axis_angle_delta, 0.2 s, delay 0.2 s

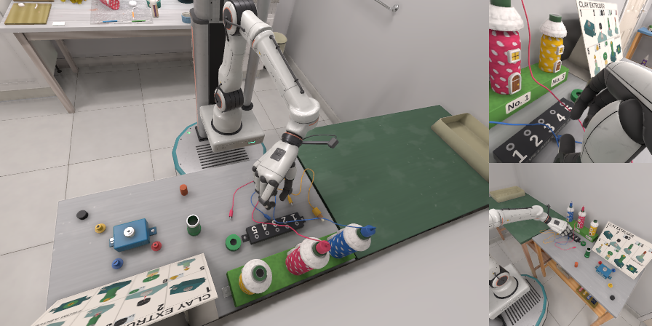R 647 -31 72, 44 -1 -90, 32 -93 18, 13, tips 25 42 154, 25 92 156, 8 62 105, -14 58 93, -30 55 84. Base. Camera 860 -307 698, -50 30 -81, 34 93 13

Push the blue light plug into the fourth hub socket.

position: -1.0 -1.7 -3.4; rotation: 0.69 -0.37 -0.62 16.4; gripper: 1.4; thumb: 0.0 0.0 0.0; index: 0.0 0.0 0.0; middle: 0.0 0.0 0.0; ring: 0.0 0.0 0.0; little: 0.0 0.0 0.0
base: 0.0 0.0 0.0
